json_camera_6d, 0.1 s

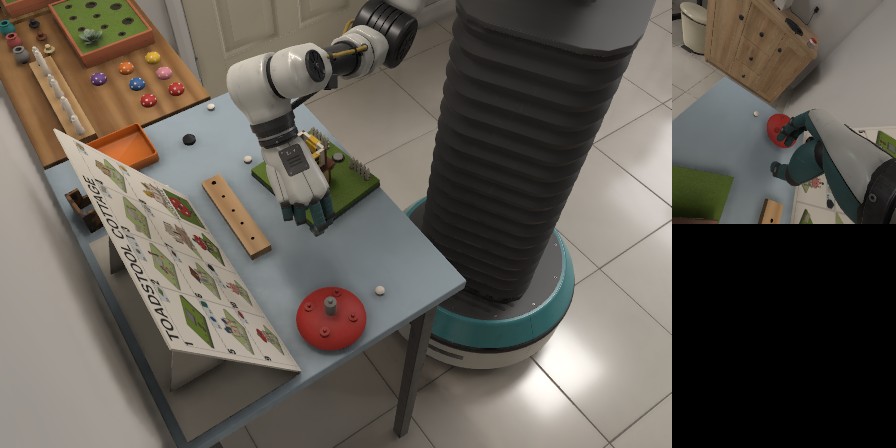R -38 -16 958, 3 60 80, 50 69 -53, 32, tips 15 23 125, 24 70 126, 6 70 125, -10 40 66, -21 39 59. Base. Camera 1684, -2 -60 -80
{"arm": {"position": [-0.038, -0.016, 0.958], "rotation": [0.867, -0.415, 0.275, 0.497, 0.688, -0.529], "gripper": 0.032, "thumb": [0.015, 0.023, 0.125], "index": [0.024, 0.070, 0.126], "middle": [0.006, 0.070, 0.125], "ring": [-0.010, 0.040, 0.066], "little": [-0.021, 0.039, 0.059]}, "base": [0.000, 0.000, 0.000]}

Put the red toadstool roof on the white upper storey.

{"arm": {"position": [-0.026, 0.036, 0.932], "rotation": [0.892, -0.375, 0.253, 0.451, 0.706, -0.546], "gripper": 0.032, "thumb": [0.015, 0.023, 0.125], "index": [0.024, 0.070, 0.126], "middle": [0.006, 0.070, 0.125], "ring": [-0.010, 0.040, 0.066], "little": [-0.021, 0.039, 0.060]}, "base": [0.000, 0.000, 0.000]}
